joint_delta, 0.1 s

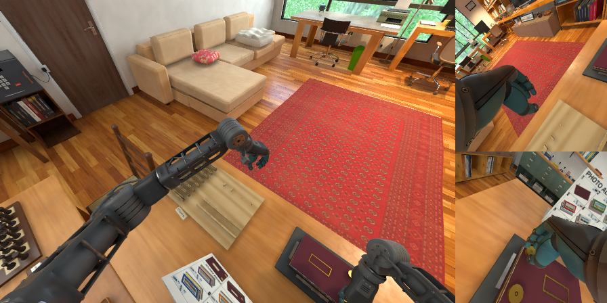R joints 50 56 -76 87 -84 95 45, 389 -335 73, 0 0 -100, -96 29 0, 13, tips 9 33 123, 25 57 125, 6 63 125, -10 43 55. L joints 57 22 -47 81 55 -74 -3, 645 72 280, -2 2 -100, -73 69 3, 20, tips 15 -29 125, 24 -64 126, 6 -65 125, -10 -41 66. Torso joints 456. Base. Camera 233 28 818, 62 24 -75, 36 -93 0

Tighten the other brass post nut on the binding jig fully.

R485516518500533464563487t511526490i496488494m500483493r500500500 L500500500500500500499500t500500500r500500500 B500500500
